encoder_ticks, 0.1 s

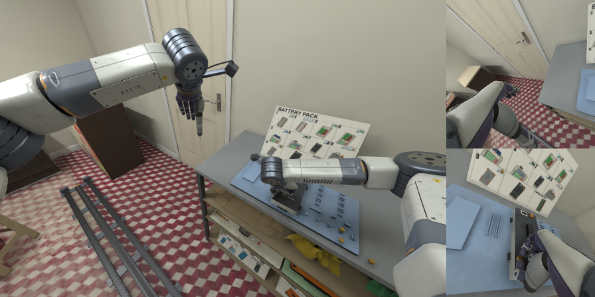R joints 86 59 -103 119 54 -102 135, 474 -335 40, 1 2 -100, 29 -96 -1, 3, tips 17 34 106, 19 58 108, 6 45 63, -10 43 56, -22 42 51. L joints 112 11 -84 82 -105 91 -110, 588 -39 342, 0 0 -100, -100 0 0, 96, tips 15 12 123, 21 -106 124, 4 -106 125, -13 -107 122, -28 -104 102. Torso joints 683. Base. Camera 134 -19 561, 79 -18 -58, -23 -97 0
3026,2719,871,3401,2659,892,3587,3,17,34,106,19,58,108,6,45,63,-10,43,56,-22,42,51,3319,2172,1094,2980,849,3083,797,96,15,12,123,21,-106,124,4,-106,125,-13,-107,122,-28,-104,102,683,0,0,2048

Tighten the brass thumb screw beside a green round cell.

3008,2644,910,3282,2817,786,3819,0,19,40,103,20,52,105,6,45,63,-10,43,55,-21,42,51,3318,2171,1094,2978,849,3082,796,96,15,12,123,21,-106,124,4,-106,125,-13,-107,122,-28,-104,102,683,0,0,2048
